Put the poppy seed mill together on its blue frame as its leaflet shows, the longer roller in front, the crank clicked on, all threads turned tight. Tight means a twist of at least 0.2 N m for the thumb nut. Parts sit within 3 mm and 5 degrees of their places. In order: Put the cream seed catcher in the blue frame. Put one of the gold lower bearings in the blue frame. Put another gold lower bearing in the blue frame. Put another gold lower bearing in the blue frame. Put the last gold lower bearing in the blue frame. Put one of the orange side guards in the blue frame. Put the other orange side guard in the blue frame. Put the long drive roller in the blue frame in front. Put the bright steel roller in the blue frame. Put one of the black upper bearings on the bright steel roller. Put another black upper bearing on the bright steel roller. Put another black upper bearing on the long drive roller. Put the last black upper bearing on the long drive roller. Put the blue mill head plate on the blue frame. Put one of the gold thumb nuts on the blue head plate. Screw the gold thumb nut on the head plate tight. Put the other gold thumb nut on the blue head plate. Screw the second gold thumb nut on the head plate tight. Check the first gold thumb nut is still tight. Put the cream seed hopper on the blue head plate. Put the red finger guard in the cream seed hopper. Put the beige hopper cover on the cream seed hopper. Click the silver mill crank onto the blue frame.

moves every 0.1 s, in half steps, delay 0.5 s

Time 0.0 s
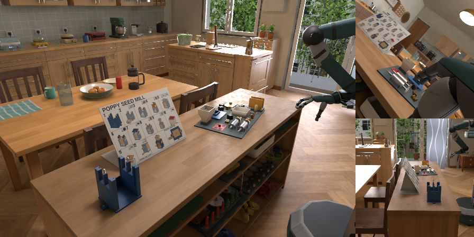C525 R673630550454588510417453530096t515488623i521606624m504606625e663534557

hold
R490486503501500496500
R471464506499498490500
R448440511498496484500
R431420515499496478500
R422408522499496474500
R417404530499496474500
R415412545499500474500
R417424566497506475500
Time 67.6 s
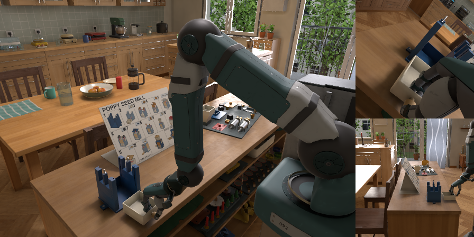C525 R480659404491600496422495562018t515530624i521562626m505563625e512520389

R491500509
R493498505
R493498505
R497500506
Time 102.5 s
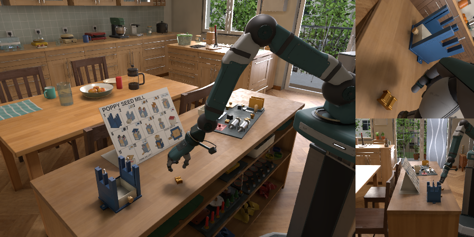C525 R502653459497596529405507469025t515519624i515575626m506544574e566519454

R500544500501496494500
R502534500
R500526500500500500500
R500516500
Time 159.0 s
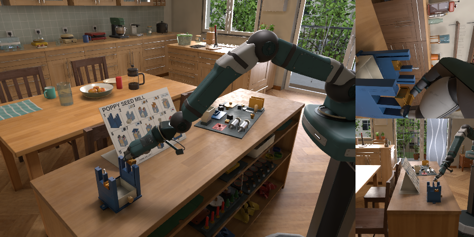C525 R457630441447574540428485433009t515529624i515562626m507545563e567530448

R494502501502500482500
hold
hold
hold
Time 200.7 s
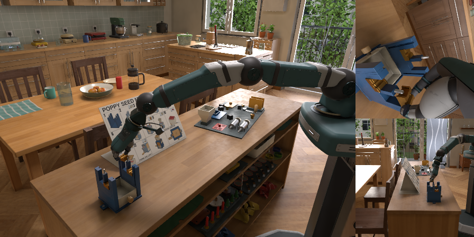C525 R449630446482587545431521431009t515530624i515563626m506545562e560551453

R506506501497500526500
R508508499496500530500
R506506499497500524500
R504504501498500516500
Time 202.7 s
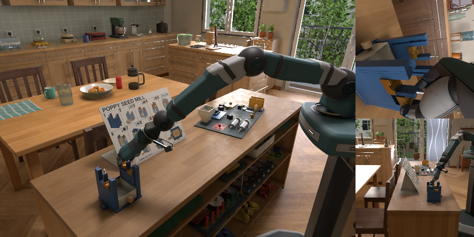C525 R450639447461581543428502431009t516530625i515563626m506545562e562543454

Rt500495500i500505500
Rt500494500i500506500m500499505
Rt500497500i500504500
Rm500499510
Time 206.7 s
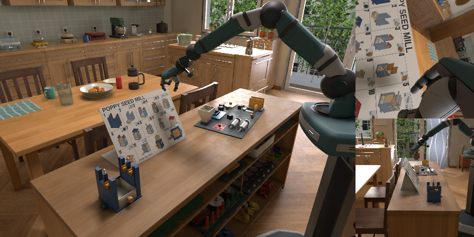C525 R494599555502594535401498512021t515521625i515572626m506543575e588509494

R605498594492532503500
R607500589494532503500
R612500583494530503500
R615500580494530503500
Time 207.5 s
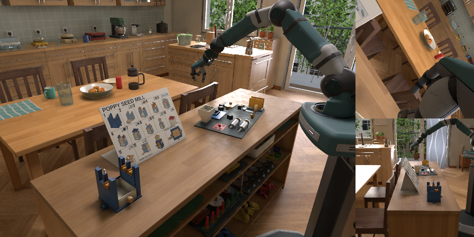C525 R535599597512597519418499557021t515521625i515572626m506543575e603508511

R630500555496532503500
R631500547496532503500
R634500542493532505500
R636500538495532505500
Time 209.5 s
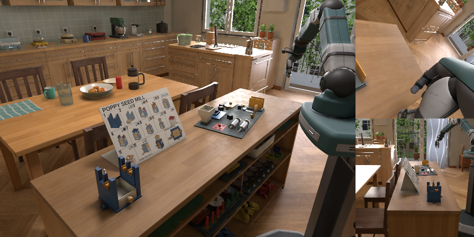C525 R676599626494599491527510596021t515521625i515572626m506543575e656507523

R566500490500514502500
R535500494500506500500
hold
R502500498
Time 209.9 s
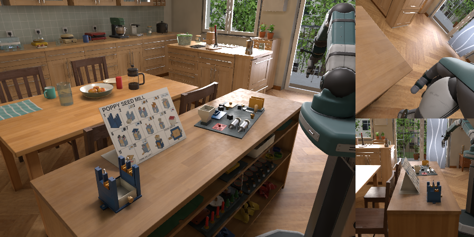C525 R705599622487599492548513587021t515521625i515572626m506543575e668510523

hold
hold
hold
B500500502
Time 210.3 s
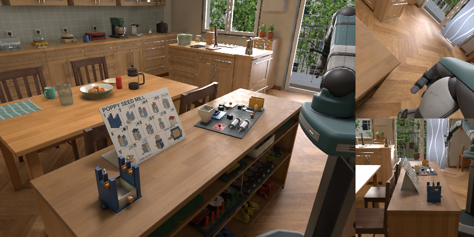C525 R716599621485599493556514582021t515521625i515572626m506543575e674514523

B500500508
B500500518
B500500529
R498500500 B500500538
R498500500 B500500546
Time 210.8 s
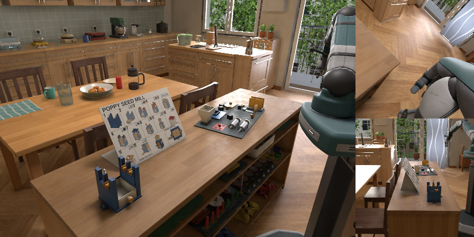C525 R716599621485599493556514582021t515521625i515572626m506543575e674514523

R498500500 B500500553
B500500560
B500500567
R498500500 B500500572
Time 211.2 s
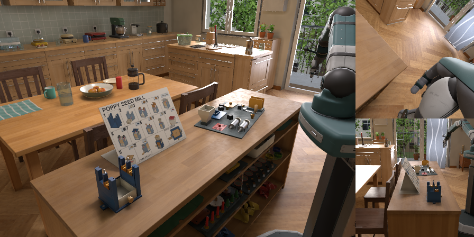C525 R706599624485599492550514585021t515521625i515572626m506543575e671514524

B500500575
B500500577
B500500579
B500500580
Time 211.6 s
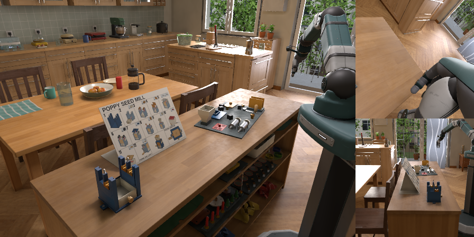C525 R677599629487599490535514593021t515521625i515572626m506543575e661514525

B500500579
B500500577
B500500574
B500500569
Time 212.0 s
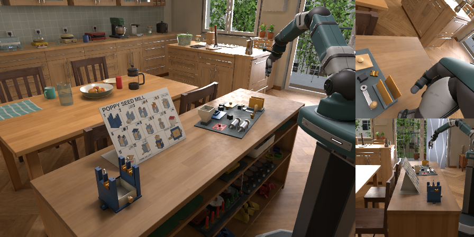C525 R637599629490599487513514598021t515521625i515572626m506543575e646514524

B500500563
B500500557
R500498500 B500500550
B500500542
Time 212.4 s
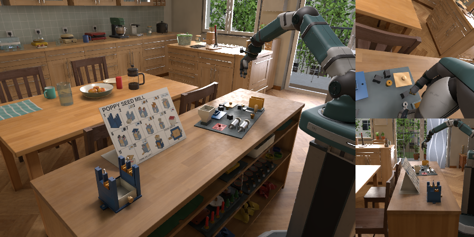C525 R597599619493599485489514598021t515521625i515572626m506543575e630514519

R502500500 B500500533
B500500524
B500500515
R502500502 B499500506
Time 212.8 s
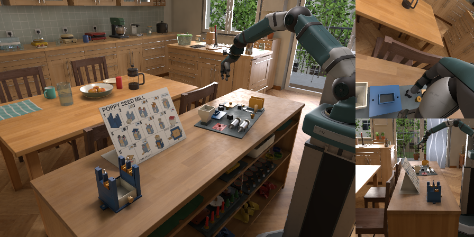C525 R568599604496599484470514594021t515521625i515572626m506543575e619514512

B494500500
R500500500 B485500499
B474500499
B464500499
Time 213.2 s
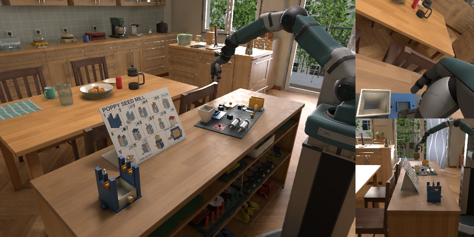C525 R555599595497599484462514591021t515521625i515572626m506543575e614514507

B455500499
B448500500
B442500500
B438500499
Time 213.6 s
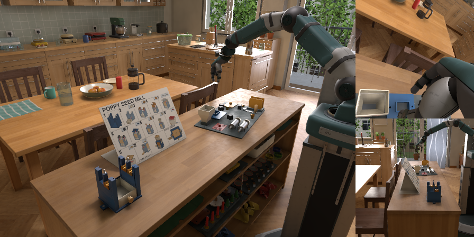C525 R557599598498599484461514591021t515521625i515572626m506543575e616514509

B435500499
B433500499
B434500500
B436500500
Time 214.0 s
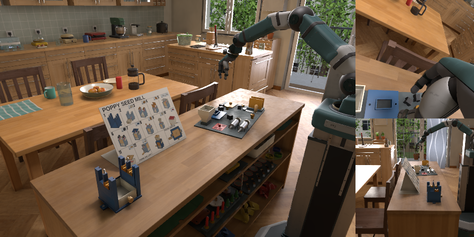C525 R571599614498599484462514591021t515521625i515572626m506543575e628514524

B440500500
B445500499
B452500499
B460500500
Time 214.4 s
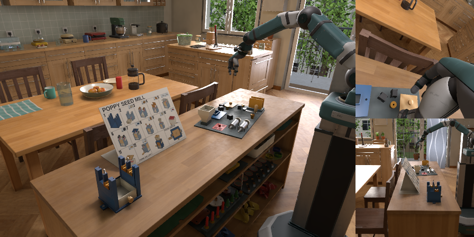C525 R591599636497599484462514591021t515521625i515572626m506543575e647514545

B469500500
B479500500
B489500500
hold
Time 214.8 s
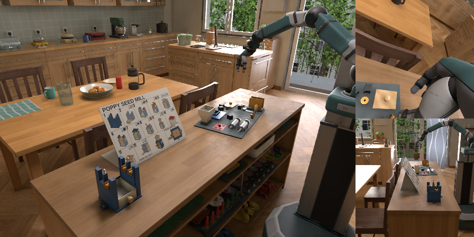C525 R608599656497599484462514591021t515521625i515572626m506543575e665514565

hold
hold
hold
hold
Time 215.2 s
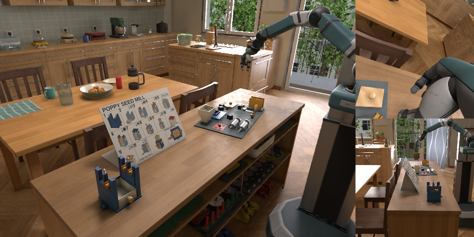C525 R616599665497599484462514591021t515521625i515572626m506543575e674514576

hold
R500504500
R502526500
R502554500
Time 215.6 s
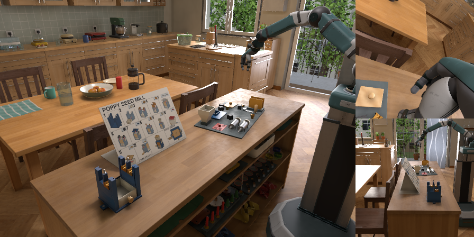C525 R616599665497599484462514591021t515521625i515572626m506543575e675514576

R500582500
R502604500
R502618500
R502620502
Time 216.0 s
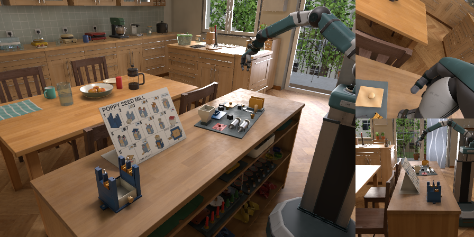C525 R616600665497599484462514591021t515521625i515572626m506543575e675514576

R502614502
R504602501
R504580499
R502554500
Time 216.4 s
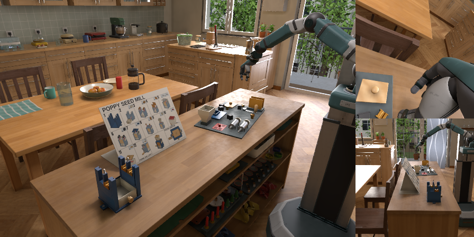C525 R617619665498599483462514591021t515521625i515572626m506543575e672521580

R500526500
R500508500
R500500500
hold
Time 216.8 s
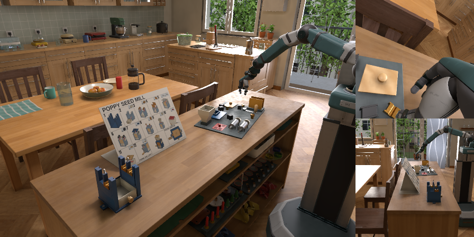C525 R617643665498599483462515591021t515521625i515572626m506543575e669535586

R502504500
R506524499
R512544500500502500500
R510554499
R506552501
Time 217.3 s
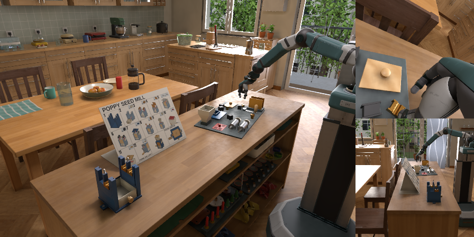C525 R617649665498599484462514591021t515521625i515572626m506543575e668540588

R504542501
R502530500
R502516498
hold
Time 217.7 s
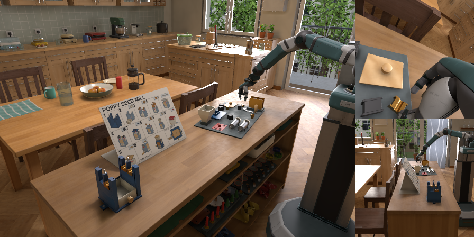C525 R618654665498599484463514592021t515521625i515572626m506543575e668543589

hold
Rt500506500i500495500
hold
R500504498t500506500i500494500
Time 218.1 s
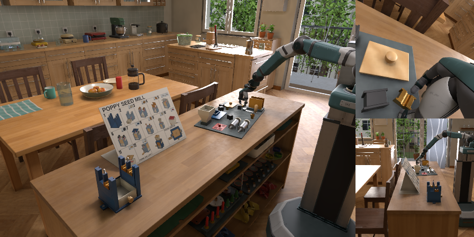C525 R619663665498599484463514592021t515521625i515572626m506543575e668550590

Rt500505500i500493500
Rt499500500i500493500
Ri500492499
Rt500498500i501491499
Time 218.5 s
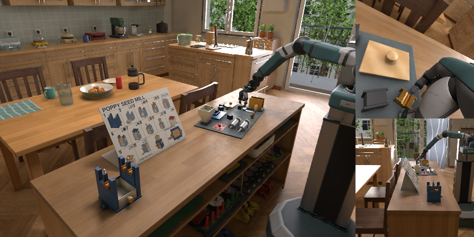C525 R619663665497599484463513592018t515524625i515571626m506543575e668550590

Ri501491499
Rt501505499i501494498m500500499
Rt501510498i501492497m500500497
R500498498t501513497i502490497
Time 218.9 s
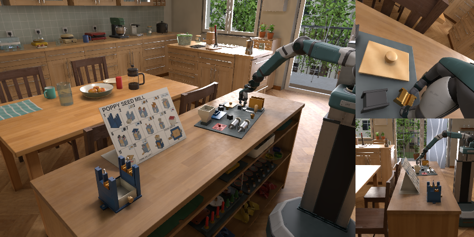C525 R619663665497599485463513592013t515528625i515567626m506543575e668550590

R500474498m500500497
R499446496500498500500i501489497m500500497
R485434476500494500500i501489496m500500497
R470440450500490500500m500500497
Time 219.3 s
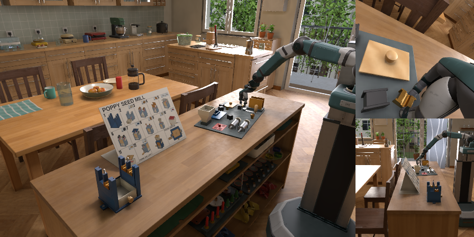C525 R619663665497599484463514592011t515527625i516561626m506543574e668550590

R455464426500486500500
R447492412498484500500m500500497
R450520417498486500500
R458538434500488500500m500500497
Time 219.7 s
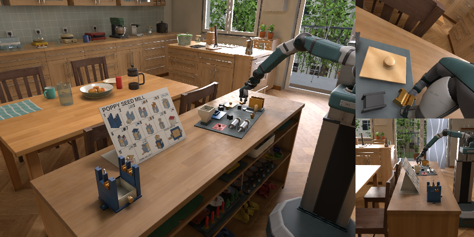C525 R619656664498599484462514591009t515528624i515562626m507544570e668545589

R475550462500492500500
R490552487m500501497
R499542496
R498524498
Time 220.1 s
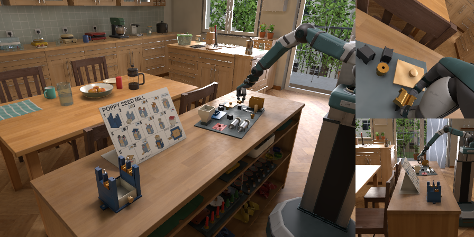C525 R609651648500599484453514587009t515528624i515561625m507544567e664534582

R500510500
hold
R500500500
hold
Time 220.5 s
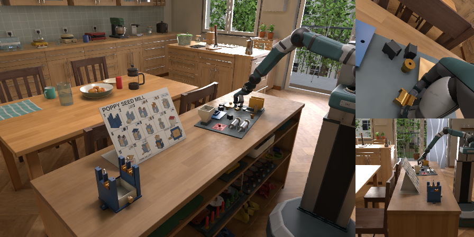C525 R605661641501599484449514585010t515528624i515561625m507544564e659539581

R500500500500498500500
R500500500503490496500
R498500500505480491500
R494502499510468487500
R494502499514460484500
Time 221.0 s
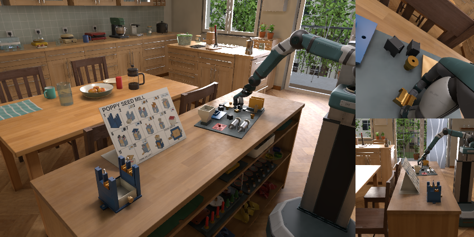C525 R605663641500599484449514585010t515528624i515561625m507545563e659541581

R492502497516456484500
R493502495518454484500
R493502495520452484500
R495502493524452485500
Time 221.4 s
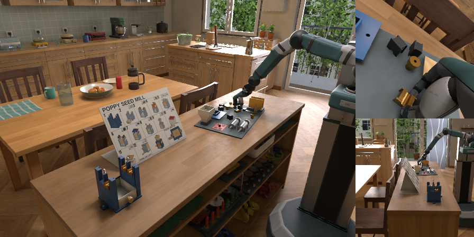C525 R605663641505599487443514581010t515528624i515561625m507545563e658541581

R497502494526454487500
R497504492528456488500
R497504492532456490500
R499504492534458490500
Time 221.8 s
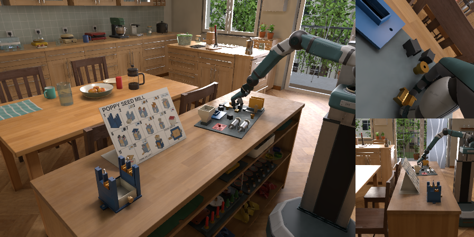C525 R604663641519598503421513560010t516528624i515561625m507545563e657542580

R501506492537462493500
R501506492539464495500
R503506492539470497500t499512497
R503506492536476499500
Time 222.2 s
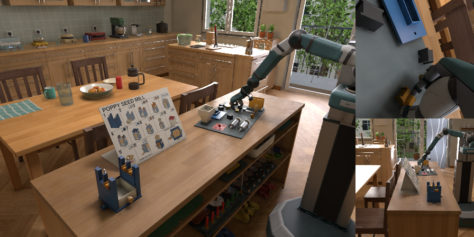C525 R603663641523593530406513532010t516528624i515561625m507545563e656541579

R503506494530482500500
R501504496522488501500
R500502498510494499500
hold
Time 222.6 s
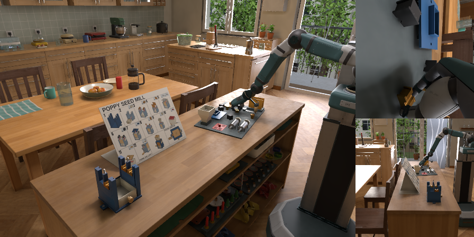C525 R603664641515579560401513507010t516528624i515561625m507545563e654540577

R502500500500500500500
hold
Rt501509498i501493498
Rt500503499i500497499
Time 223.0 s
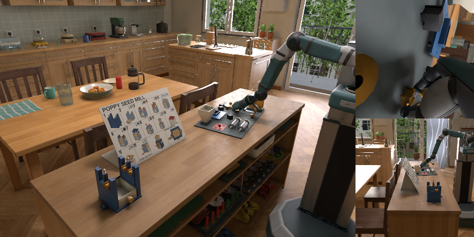C525 R603664640505563578401513495010t514528624i515561625m507545563e653543577

Rt500499500i500501500
Rt500497500i500503500
Rt500495500i500504500
Rt500493500i500508500m500499505
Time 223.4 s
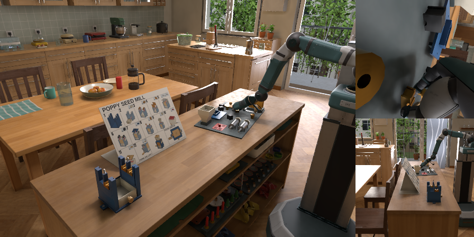C525 R603664640504562578401514495010t514528624i515561625m507545563e653544577

Rt501496500i500509500m500499504
Rt501499500i500509500m500498507
R498500502498502500500m500500506
R498498502489510505500m499500506
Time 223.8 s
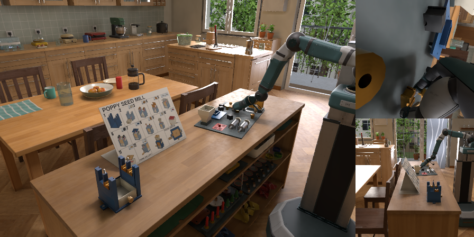C525 R603664640504562578401514495013t514526624i515564625m507545563e653544577

R497496504478518511500t500501500i500504501
R499496504476520511500i500502501
R499494504481518510500i500498500
R498496502489510507500i500496500
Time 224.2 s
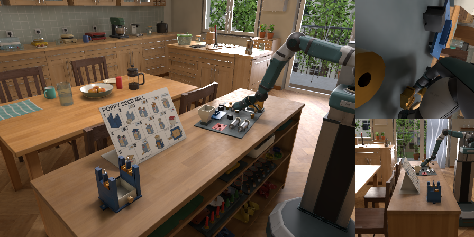C525 R603664640505562578401514495021t515522624i515571625m507543569e653544577

R498498502496504501500i500496500
R500500500
hold
hold
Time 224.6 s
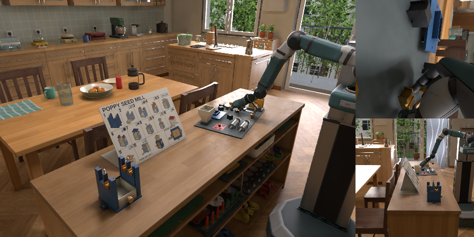C525 R603664641509573568400507506022t515522624i515576626m506543574e654542577

R500500502492506501500
R501500504486510502500
R501498504490508501500
hold
hold
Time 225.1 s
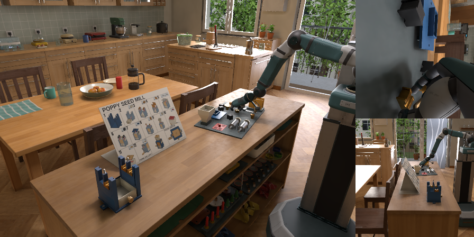C525 R603663641510576564401505509020t515523624i515572626m506543574e654541578

hold
Rt500505500i500494500
hold
Rt500505500i500494500
